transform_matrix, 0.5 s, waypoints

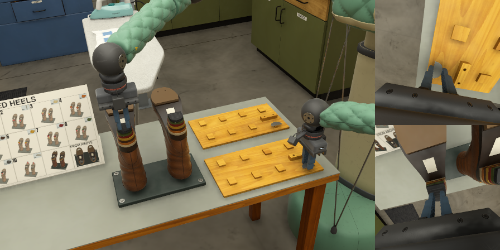R 1022 -200 284, -1 0 -100, -93 37 1, 13. L 508 93 31, 0 0 -100, -35 -94 0, 21. Base. Camera 1377 655 886, -46 -68 -57, -80 60 -7
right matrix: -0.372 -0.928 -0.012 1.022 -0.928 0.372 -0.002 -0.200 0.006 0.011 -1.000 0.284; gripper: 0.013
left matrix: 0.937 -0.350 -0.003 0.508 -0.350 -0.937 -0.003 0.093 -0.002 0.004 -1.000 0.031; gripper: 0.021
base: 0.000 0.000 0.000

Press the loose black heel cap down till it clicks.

right matrix: -0.373 -0.928 0.002 1.019 -0.928 0.373 0.002 -0.203 -0.003 -0.001 -1.000 0.290; gripper: 0.055
left matrix: 0.937 -0.350 -0.001 0.507 -0.350 -0.937 -0.001 0.093 -0.001 0.002 -1.000 0.032; gripper: 0.010
